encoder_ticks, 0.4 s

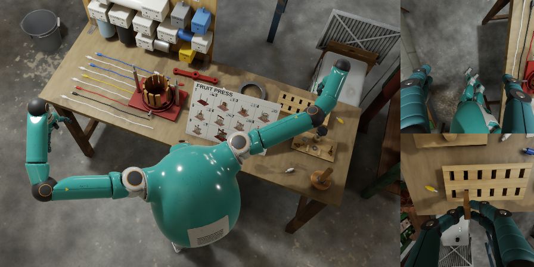R joints 106 119 -108 52 -68 89 83, 221 -786 163, 1 1 -100, 65 76 1, 6, tips 0 -12 145, 12 11 146, -12 11 146. L joints 110 108 -67 98 -68 114 -30, 361 469 315, 1 0 -100, 64 -77 1, 126, tips 0 75 145, 12 -74 147, -12 -74 147. Torso joints 456. Base. Camera -490 189 1771, 40 -18 -90, -35 -94 3
3250,3400,814,2642,1279,3056,2989,6,0,-12,145,12,11,146,-12,11,146,3301,3276,1290,3160,1273,3340,1711,126,0,75,145,12,-74,147,-12,-74,147,456,0,0,2048

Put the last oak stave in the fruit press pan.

3337,3463,945,2833,1149,3186,2878,0,0,16,129,12,-10,135,-12,-12,135,3299,3275,1288,3160,1273,3337,1711,126,0,75,145,12,-74,147,-12,-74,147,457,0,0,2048
